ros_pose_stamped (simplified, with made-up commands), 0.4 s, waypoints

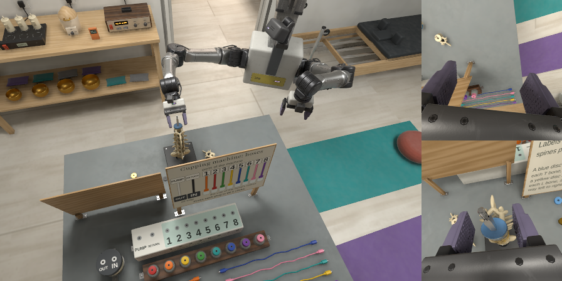R 675 -412 316, 77 38 -51, 45 -89 0, 57. L 560 80 393, 0 0 -100, 0 100 0, 94. Base. Camera 1340 -191 1258, -54 -5 -84, -18 98 5
right_pose: {position: {x: 0.6746, y: -0.4124, z: 0.3164}, orientation: {x: -0.847, y: -0.199, z: -0.480, w: 0.114}}
right_gripper: {position: 0.0571}
left_pose: {position: {x: 0.5602, y: 0.0797, z: 0.3930}, orientation: {x: -0.001, y: 1.000, z: 0.000, w: 0.000}}
left_gripper: {position: 0.0940}
base: {forward: 0.0000, left: 0.0000, turn_left: 0.000}

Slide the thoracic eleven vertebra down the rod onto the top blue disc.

right_pose: {position: {x: 0.5936, y: -0.4265, z: 0.3482}, orientation: {x: -0.846, y: -0.209, z: -0.475, w: 0.120}}
base: {forward: 0.0002, left: 0.0001, turn_left: 0.000}
